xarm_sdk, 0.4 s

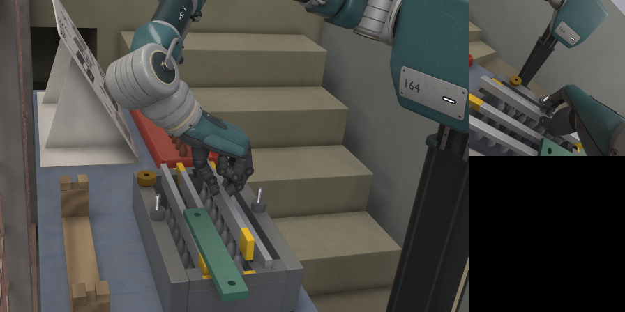R 484 -50 123, -13 1 -99, -94 32 12, 3, tips 16 38 124, 24 56 126, 7 56 125, -10 43 56, -22 41 51. Base. Camera 968 573 549, -57 -70 -43, -80 59 10
arm.set_servo_cartesian([483.6, -49.8, 122.8, 172.9, -2.1, -108.5])
arm.set_gripper_position(28)
arm.move_thumb(16.0, 37.6, 123.9)
arm.move_index(23.9, 55.7, 125.7)
arm.move_middle(6.6, 55.8, 125.0)
arm.move_ring(-10.4, 43.1, 55.7)
arm.move_little(-21.8, 41.4, 50.8)
base.move(0.0, 0.0, 0.0)

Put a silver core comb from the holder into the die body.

arm.set_servo_cartesian([484.2, -49.1, 115.3, 173.0, -2.0, -108.5])
arm.set_gripper_position(0)
arm.move_thumb(23.8, 81.0, 95.7)
arm.move_index(17.7, 28.7, 110.7)
arm.move_middle(4.1, 33.0, 110.2)
arm.move_ring(-10.6, 43.4, 55.5)
arm.move_little(-21.4, 41.4, 50.7)
base.move(-0.1, 0.0, 0.0)
